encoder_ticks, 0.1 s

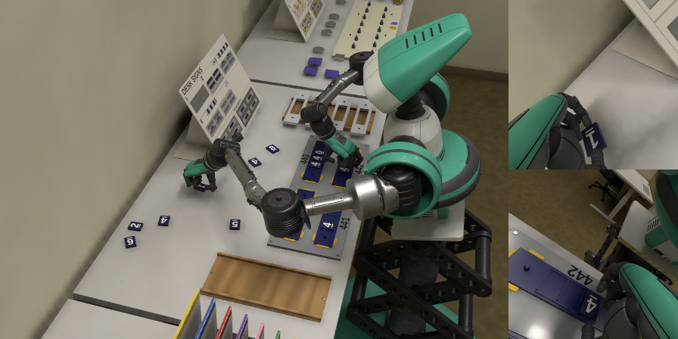R joints 86 55 -84 132 112 -99 -97, 264 -154 813, 2 -5 -100, -100 4 -2, 30, tips 16 16 107, 16 78 108, 6 44 74, -10 41 65, -22 40 58. L joints 92 30 -86 82 53 -61 48, 665 67 799, 0 1 -100, -98 20 0, 20, tips 17 -22 107, 17 -70 108, 6 -44 67, -10 -40 59, -21 -40 54. Torso joints 161. Base. Camera 88 1427 2023, 22 -75 -62, -96 -29 0
3024,2676,1093,3553,3317,918,939,30,16,16,107,16,78,108,6,44,74,-10,41,65,-22,40,58,3093,2384,1073,2976,2650,1359,2598,20,17,-22,107,17,-70,108,6,-44,67,-10,-40,59,-21,-40,54,161,0,0,2048

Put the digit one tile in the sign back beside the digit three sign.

3039,2652,1118,3454,3348,907,935,30,15,16,107,16,78,108,6,44,74,-10,41,66,-21,40,59,3113,2441,1068,3056,2723,1388,2476,5,17,-30,104,18,-61,104,6,-44,64,-10,-40,58,-21,-41,52,161,0,0,2048
